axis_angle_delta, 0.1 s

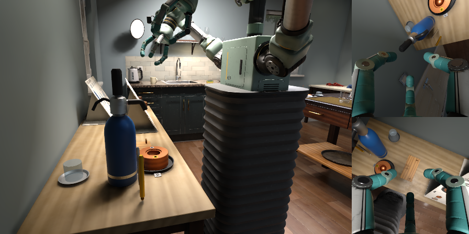R 456 -88 400, 55 17 -82, -5 -97 -23, 60, tips 0 -38 146, 33 19 147, -33 19 147. L 459 190 470, 56 -3 -83, -83 0 -56, 59, tips 0 38 147, 33 -19 146, -32 -19 146. Base. Camera 587 851 391, -24 -93 -26, -97 25 1

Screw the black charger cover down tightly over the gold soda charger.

right position: 0.1 0.0 0.0; rotation: -0.91 -0.10 -0.39 0.1; gripper: 5.9; thumb: 0.0 0.1 0.0; index: 0.0 0.0 0.0; middle: 0.0 0.0 0.0
left position: -0.4 0.0 -0.1; rotation: 0.04 -0.51 -0.86 1.3; gripper: 6.0; thumb: 0.0 0.0 0.0; index: 0.0 0.0 0.0; middle: 0.0 0.0 0.0
base: 0.0 0.0 0.0
